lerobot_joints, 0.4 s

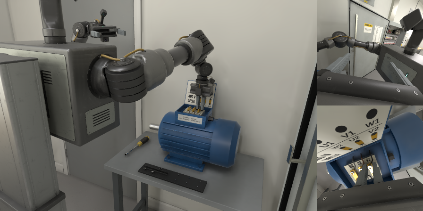R joints 104 12 -133 51 -66 35 -44, 680 -266 302, 0 0 -100, -7 -100 0, 15. L joints 72 29 -24 116 -58 44 -89, 370 61 673, -46 -89 -7, -88 46 -6, 110. Torso joints 779. Base. Camera -394 -632 701, 81 47 -33, 51 -86 2
{"right_j1.pos": 104.0, "right_j2.pos": 11.8, "right_j3.pos": -132.8, "right_j4.pos": 51.3, "right_j5.pos": -65.7, "right_j6.pos": 35.1, "right_j7.pos": -43.8, "right_grip.pos": 14, "left_j1.pos": 72.1, "left_j2.pos": 29.1, "left_j3.pos": -23.8, "left_j4.pos": 115.7, "left_j5.pos": -57.9, "left_j6.pos": 44.3, "left_j7.pos": -88.7, "left_grip.pos": 100, "t1.pos": 778.9, "forward.pos": 0.0, "left.pos": 0.0, "turn_left.pos": 0.0}

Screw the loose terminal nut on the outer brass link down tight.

{"right_j1.pos": 104.0, "right_j2.pos": 11.8, "right_j3.pos": -132.8, "right_j4.pos": 51.3, "right_j5.pos": -65.7, "right_j6.pos": 35.1, "right_j7.pos": -74.2, "right_grip.pos": 8, "left_j1.pos": 72.0, "left_j2.pos": 29.1, "left_j3.pos": -23.8, "left_j4.pos": 115.7, "left_j5.pos": -57.9, "left_j6.pos": 44.3, "left_j7.pos": -88.8, "left_grip.pos": 100, "t1.pos": 779.3, "forward.pos": 0.0, "left.pos": 0.0, "turn_left.pos": 0.0}
